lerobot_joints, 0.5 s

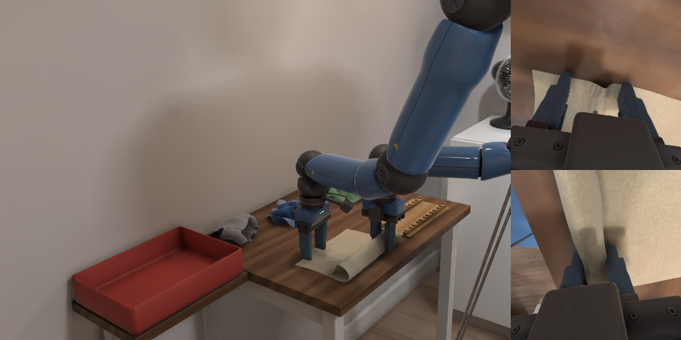R joints -26 2 87 0 -89 -68, 409 -51 17, 0 1 -100, 100 8 0, 26. L joints -17 20 63 0 -82 25, 529 77 13, 1 0 -100, 14 -99 0, 58. Torso joints 738. Base. Camera -336 1121 702, 67 -66 -33, -71 -70 -5
{"right_j1.pos": -26.4, "right_j2.pos": 2.2, "right_j3.pos": 87.1, "right_j4.pos": 0.3, "right_j5.pos": -89.2, "right_j6.pos": -68.3, "right_grip.pos": 28, "left_j1.pos": -17.2, "left_j2.pos": 19.9, "left_j3.pos": 62.7, "left_j4.pos": -0.2, "left_j5.pos": -82.2, "left_j6.pos": 25.3, "left_grip.pos": 62, "t1.pos": 738.0, "forward.pos": 0.0, "left.pos": 0.0, "turn_left.pos": 0.0}

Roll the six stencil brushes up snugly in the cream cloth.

{"right_j1.pos": -26.4, "right_j2.pos": 2.3, "right_j3.pos": 86.9, "right_j4.pos": 0.3, "right_j5.pos": -89.2, "right_j6.pos": -68.4, "right_grip.pos": 25, "left_j1.pos": -17.3, "left_j2.pos": 19.2, "left_j3.pos": 63.3, "left_j4.pos": -0.1, "left_j5.pos": -82.0, "left_j6.pos": 25.1, "left_grip.pos": 43, "t1.pos": 737.7, "forward.pos": 0.1, "left.pos": 0.0, "turn_left.pos": 0.0}
